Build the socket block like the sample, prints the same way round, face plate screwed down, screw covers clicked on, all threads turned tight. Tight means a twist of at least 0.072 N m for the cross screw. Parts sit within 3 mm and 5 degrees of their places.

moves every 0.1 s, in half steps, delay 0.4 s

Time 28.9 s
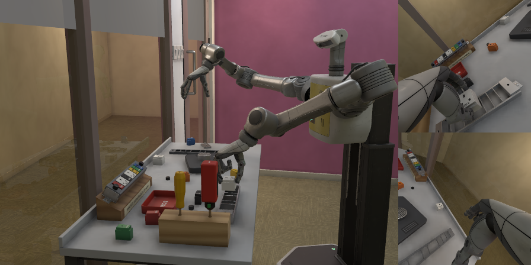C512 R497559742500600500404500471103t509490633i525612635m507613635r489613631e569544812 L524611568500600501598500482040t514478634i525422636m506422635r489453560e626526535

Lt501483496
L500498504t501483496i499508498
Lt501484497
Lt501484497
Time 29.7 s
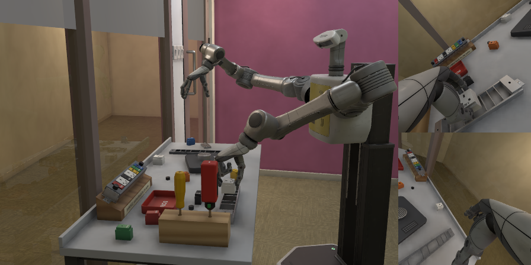C512 R497559742500600500404500471103t509490633i525612635m507613635r489613631e569544812 L524612568500600500598500482040t514478634i526422635m506422636r489453560e626527535

Lt501482496i499509498
Lt501482496
Lt501482496
Lt501482496
L502500502498500498500t501482496
L502504502493500495500t501482496e483494506
L502508502489498493500t501482496
L502508504489498495500t501482496
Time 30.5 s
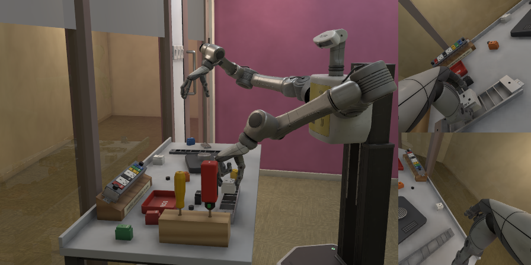C512 R497559742500600500404500471103t509490633i525612635m507613635r489613631e569544812 L524612568500600500598500482040t514478634i526422635m507422635r489453560e626527535

L504510504491498495500t501481496
L504514502t501481496
L502514500t501482496
L502510500t501482496
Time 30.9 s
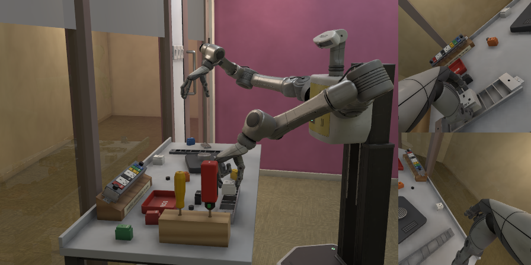C512 R497559742500600500404500471103t509490633i525612635m507613635r489613631e569544812 L524613568504600495598495483040t514478634i526422635m507422635r489453560e624526536

L502506502t501482496
L502506502t501482496
Lt501482496
L500500502t501482496
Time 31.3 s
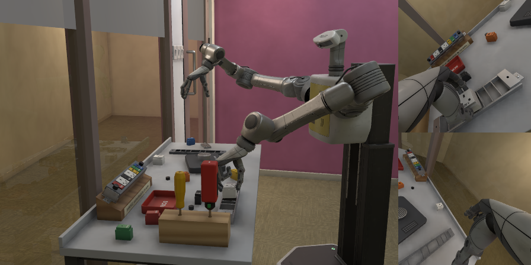C512 R497559742500600500404500471103t509490633i525612635m507613635r489613631e569544812 L524616568506600493598493484040t514478634i526422635m507422635r489453560e621527536

Lt501481496
L498498504t501481496
L498498504t501482496
L500498504500500502500t501482496
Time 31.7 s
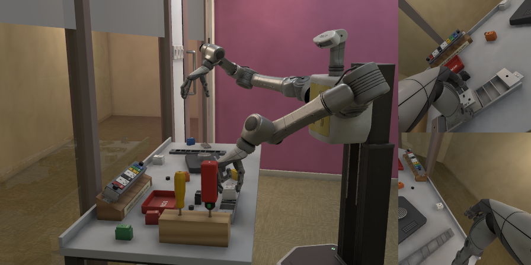C512 R497559742500600500404500471103t509490633i525612635m507613635r489613631e569544812 L524618568506600493598493484040t514478634i526422635m507422635r489453560e621528536

L502500502504500504500t501482496
L504502498507500505500t501481496
L506506495509500507500t501480496
L506508495509500507500t501480496
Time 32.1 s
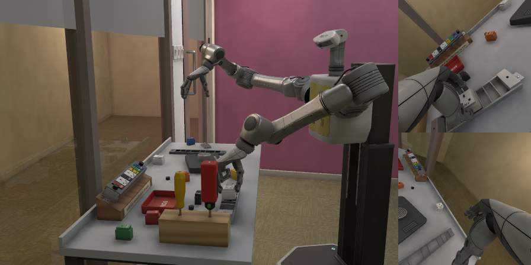C512 R497559742500600500404500471103t509490633i525612635m507613635r489613631e569544812 L524618568506600492598493484040t514478634i525422635m507422635r489453560e620528536

L506510495509500505500t501480496
L506510497506500503500t501480496
L504510498504500504500t501480496
L502510500t501480496
